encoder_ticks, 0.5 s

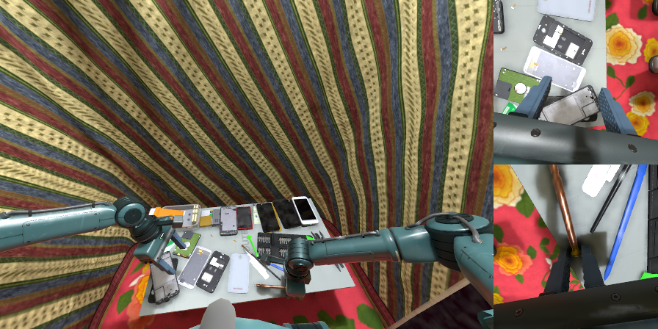R joints 55 39 -106 98 54 -60 -5, 343 -173 270, -1 0 -100, 98 -21 -1, 17. L joints 77 47 -108 98 95 -52 121, 416 161 399, -9 -33 -94, -97 26 0, 64. Torso joints 13. Base. Camera 115 -10 954, 79 -9 -61, -12 -99 0
2678,2493,844,3161,2661,1368,1989,17,2920,2578,819,3163,3125,1451,3425,64,13,0,0,2048

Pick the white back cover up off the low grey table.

2679,2492,844,3162,2661,1366,1990,24,2920,2579,819,3163,3125,1452,3425,64,13,0,0,2048
